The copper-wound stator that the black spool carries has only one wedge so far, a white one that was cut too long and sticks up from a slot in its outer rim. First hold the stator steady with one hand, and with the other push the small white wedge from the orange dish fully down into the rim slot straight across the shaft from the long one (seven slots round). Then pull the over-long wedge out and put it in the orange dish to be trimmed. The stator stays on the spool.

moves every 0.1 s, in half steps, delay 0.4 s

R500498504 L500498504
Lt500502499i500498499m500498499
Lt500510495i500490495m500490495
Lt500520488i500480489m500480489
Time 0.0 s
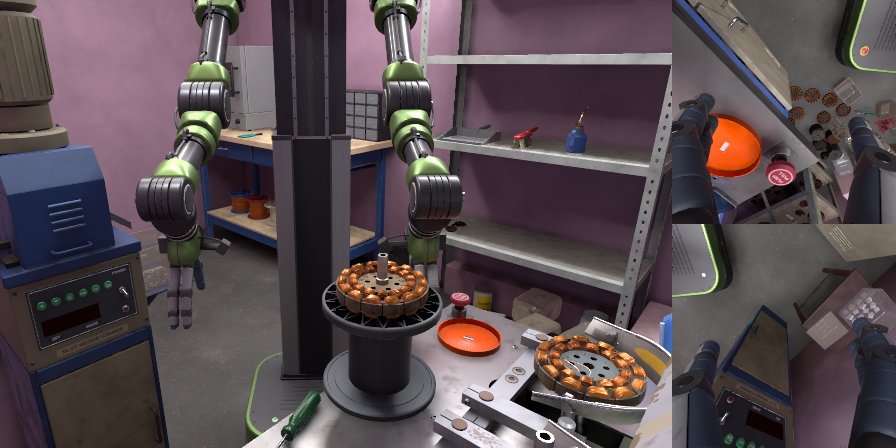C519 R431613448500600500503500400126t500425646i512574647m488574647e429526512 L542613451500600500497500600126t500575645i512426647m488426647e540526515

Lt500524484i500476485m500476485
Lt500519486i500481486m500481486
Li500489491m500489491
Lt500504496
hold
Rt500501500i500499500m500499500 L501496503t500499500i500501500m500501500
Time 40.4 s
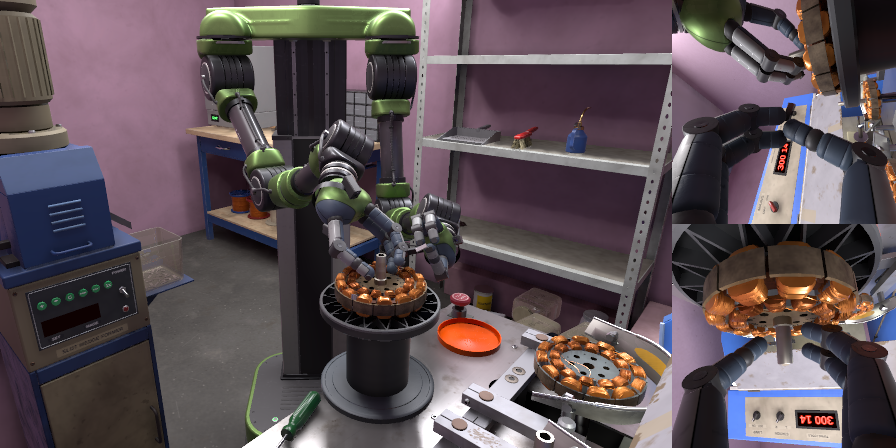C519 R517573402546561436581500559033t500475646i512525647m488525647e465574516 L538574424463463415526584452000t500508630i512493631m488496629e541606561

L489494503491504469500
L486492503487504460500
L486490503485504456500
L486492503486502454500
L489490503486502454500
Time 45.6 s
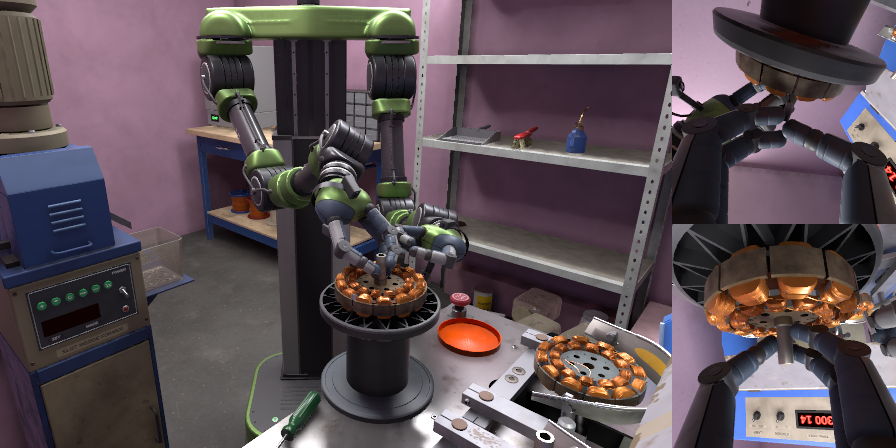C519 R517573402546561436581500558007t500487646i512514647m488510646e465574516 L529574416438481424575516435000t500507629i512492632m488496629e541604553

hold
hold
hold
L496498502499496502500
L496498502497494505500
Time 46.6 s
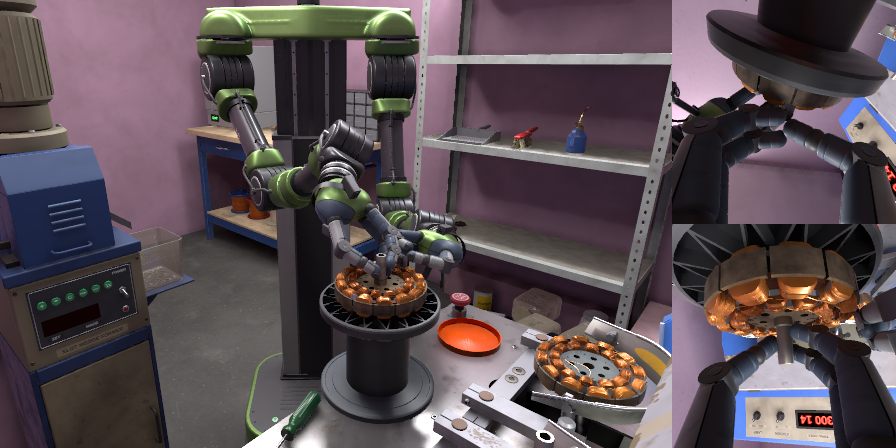C519 R517573402546561436581500558007t500487646i512514647m488510646e465574516 L528575414440478423575517436000t500508630i512493630m488496629e540604553

hold
hold
L497498501497498501500
L496496502497494501500
L496498502498492503500
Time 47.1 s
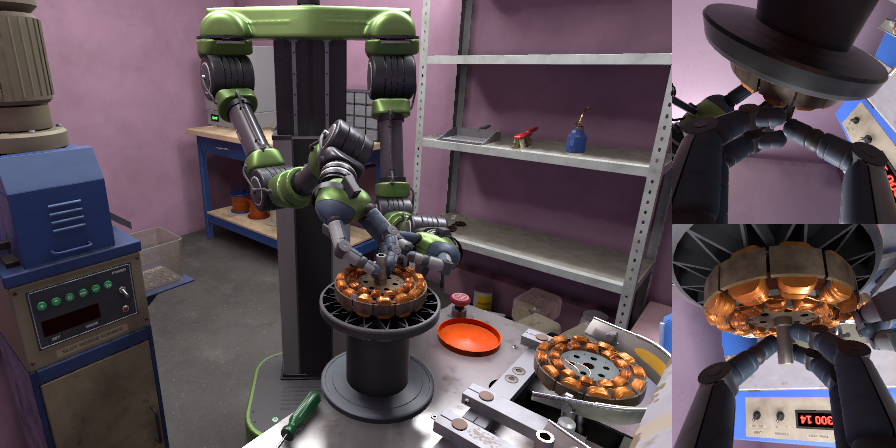C519 R517573402546561436581500558007t500487646i512514647m488510646e465574516 L528575414443474422576519438000t500508630i512493630m488496629e540604553

L496496502498492503500
L496498502498492503500
L496496502498490503500t500495496i500502500
L496496502500490504500
L496496502500488504500
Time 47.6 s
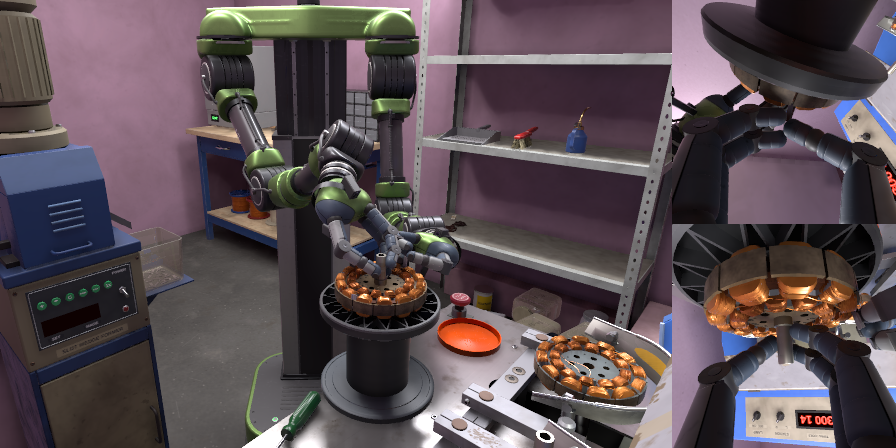C519 R517573402546561436581500558007t500487646i512514647m488510646e465574516 L528575414445473421577519440000t500508630i512494630m488496629e540604554

L496496502500488504500
L496496502498488503500
L496498502497488505500
L495498501497488505500
L495498501497488505500
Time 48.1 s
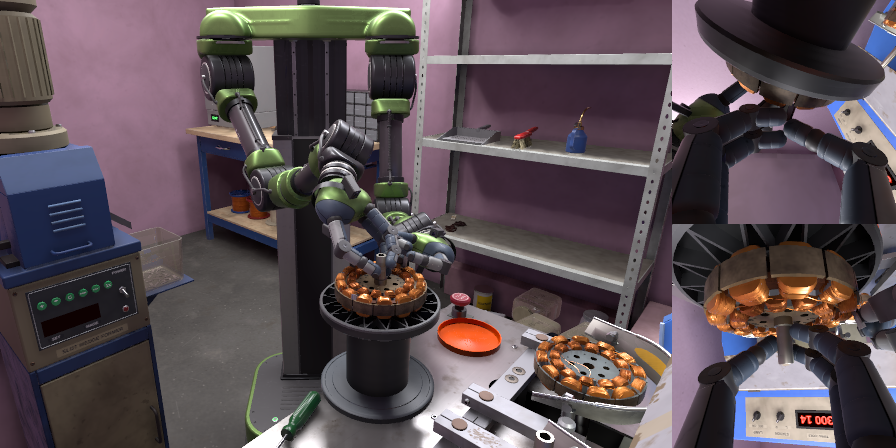C519 R517573402546561436581500558007t500487646i512514647m488510646e465574516 L528575415451471418581521445000t500508630i512494630m488496629e538605555

L496498500498490503500
Rt500508497i500492498 Li500502501
L496498500499496502500
Rm500495498
Ri500492497
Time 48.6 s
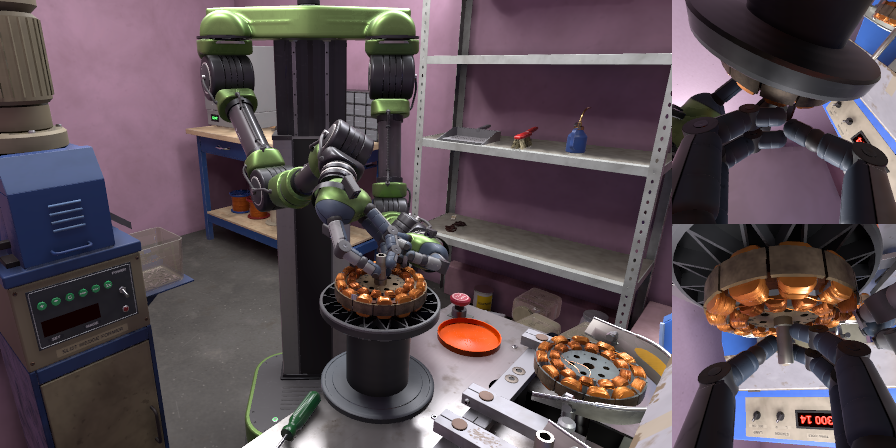C519 R517573402546561436581500558007t500487646i512514647m488510646e465574516 L528575415459468414585523452000t500508630i512493630m488496629e537605556

hold
hold
L497498501498498503500
L497498501496498507500
L497498501495498509500
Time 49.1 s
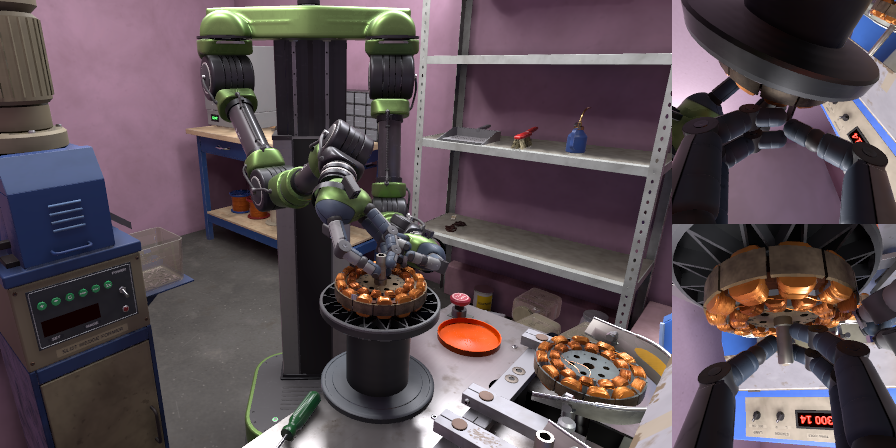C519 R517573402546561436581500558007t500487646i512513647m488509646e465574516 L528575415462467413586524454000t500508630i512494629m488496629e537605556

L496498500492498509500
L496498500492498509500
L496498500493498508500
hold
hold
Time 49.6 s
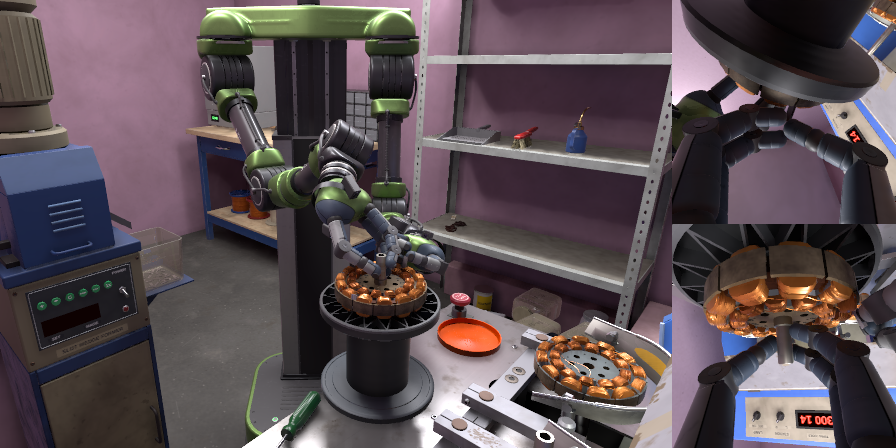C519 R517573402546561436581500558007t500487646i512513647m488509646e465574516 L528575415464465413585525454000t500508630i512494630m488496629e537605556

hold
hold
L496498500495500504500
L497500501493500508500
hold
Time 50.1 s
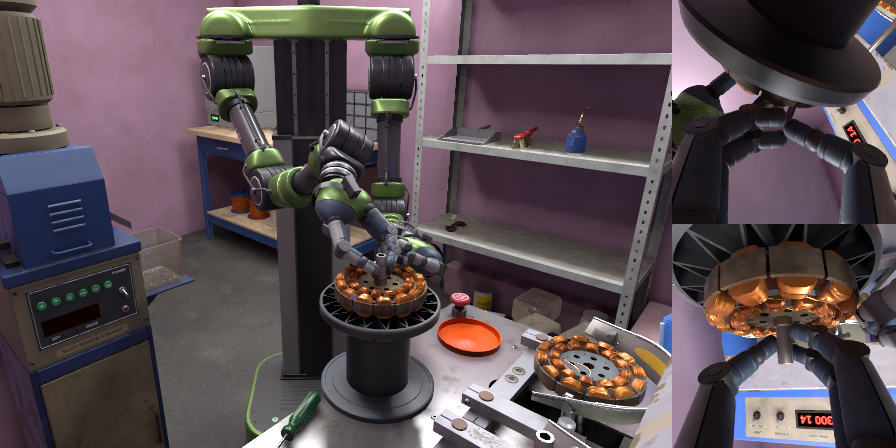C519 R517573402546561436581500558007t500487646i512513647m488509646e465574516 L528575415467460415585527454000t500508630i512494629m488496629e536605556

L496500500
L496500500
hold
L496500500
hold
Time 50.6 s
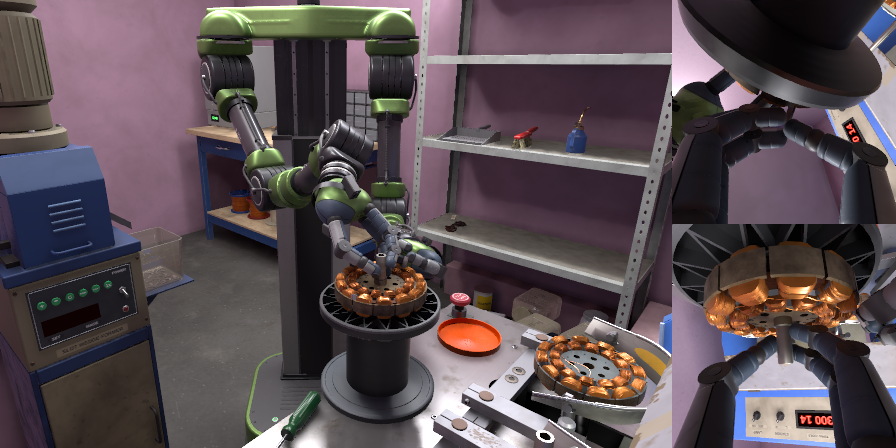C519 R517573402546561436581500558007t500487646i512513647m488509646e465574516 L528575415468457416584529454000t500508630i512493630m488496629e536605556

hold
L497502498493498503500
L498502499490498505500
Rt500509496 L498504499488500509500
Rt500510496i500491497m500495498 L497504501488500509500
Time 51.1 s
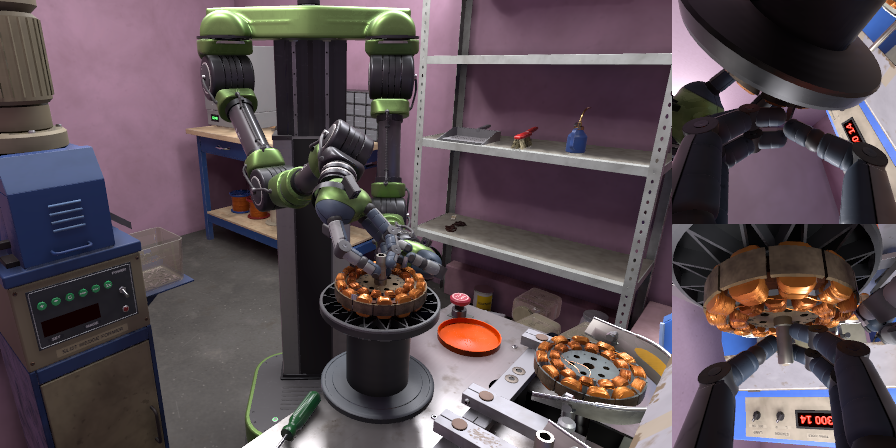C519 R517573402546561436581500558007t500487646i512513647m488509646e465574516 L528575415468456416584529453000t500508630i512493630m488496629e536605556

L496502500
hold
hold
hold
hold
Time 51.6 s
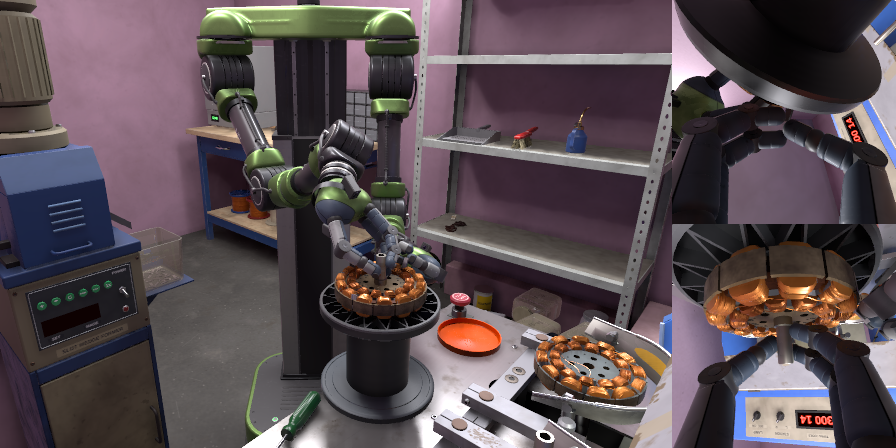C519 R517573402546561436581500558007t500487646i512513647m488509646e465574516 L529576416471449419582530452000t500508629i512493631m488496629e536605556

L497500498505502499500
L497498498510504495500
L497498498514504492500
L495496497515504490500
L497496498518504490500
L495496497519506488500
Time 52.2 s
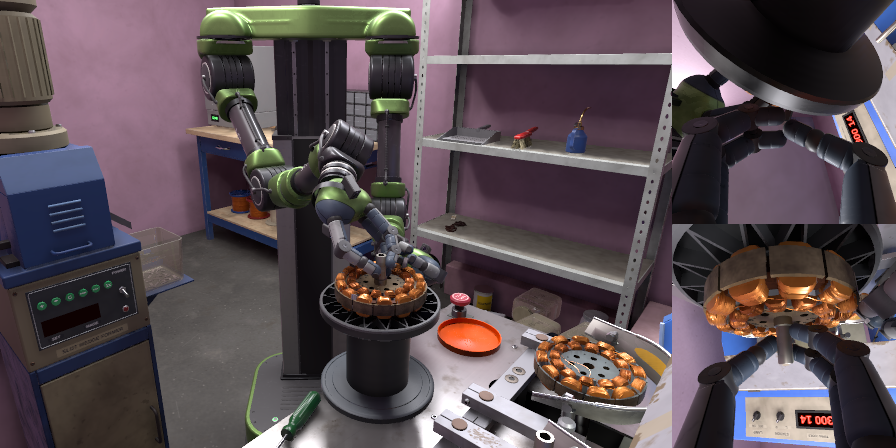C519 R517573402546561436581500558007t500487646i512513647m488509646e465574516 L529576416471449419582530452000t500508629i512493631m488496629e536605555

L495494497520508486500
L495494497521508485500
L497494498521508485500
L494494499522510483500
L494494499522510483500
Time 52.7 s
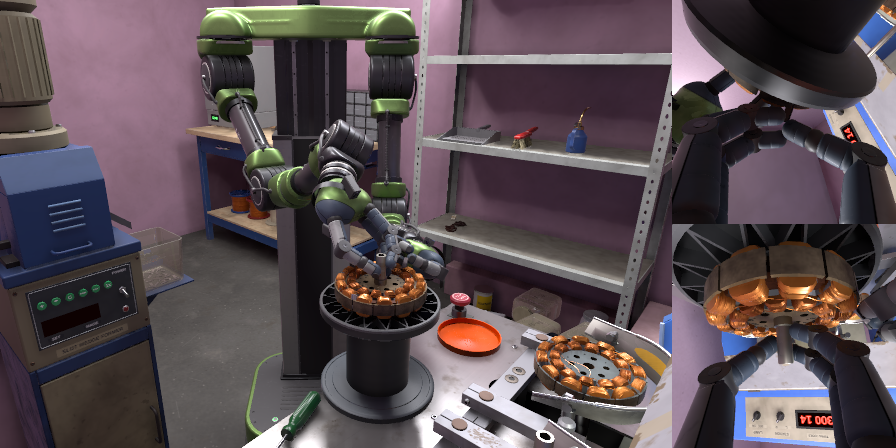C519 R517573402546561436581500558007t500487646i512513647m488509646e465574516 L529576415466460415582531452000t500507628i512493631m488496629e537605557

L495494497523510481500
L495494497523510481500
L494494499522510483500
L494496499514508488500
L495496501
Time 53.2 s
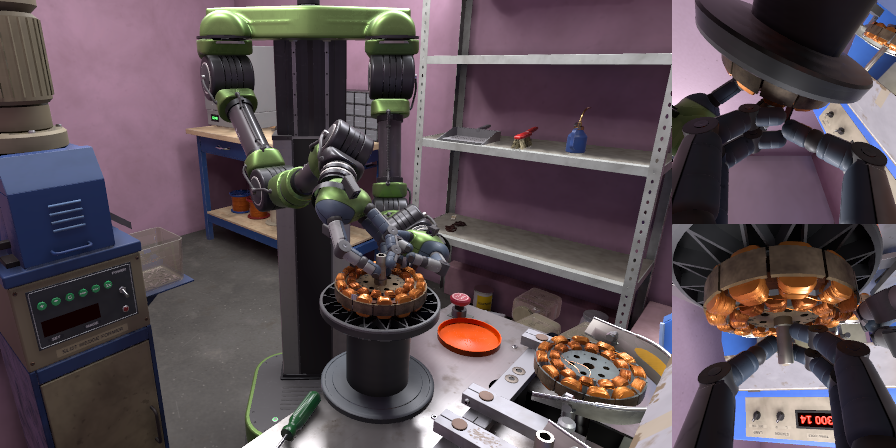C519 R517573402546561436581500559007t500487646i512513647m488509646e465574516 L528576415458476413583529452000t500507629i512493631m488496629e538605556

hold
hold
hold
L496496500508502495500
L496496500515502490500
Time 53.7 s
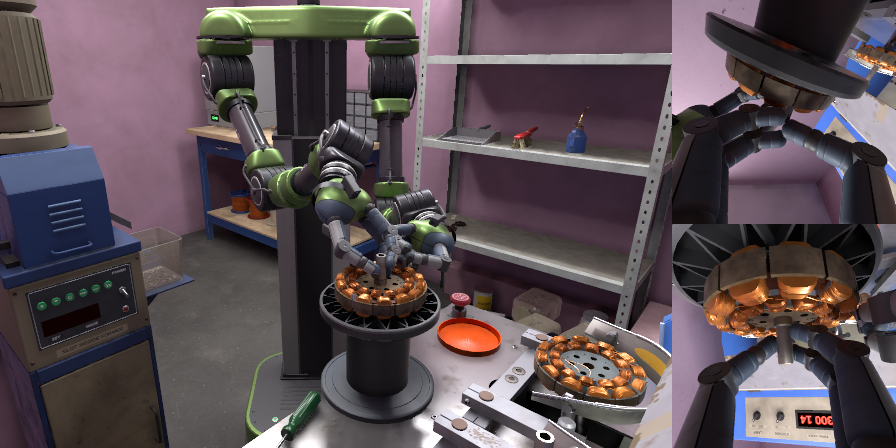C519 R517573402546561436581500559007t500487646i512513647m488509646e465574516 L528576414451494413583527451000t500507629i512493631m488496629e538604552

L496496500519502488500
L496496500520502486500
L496496500520502486500
L495494497521502485500
L495496497521502485500
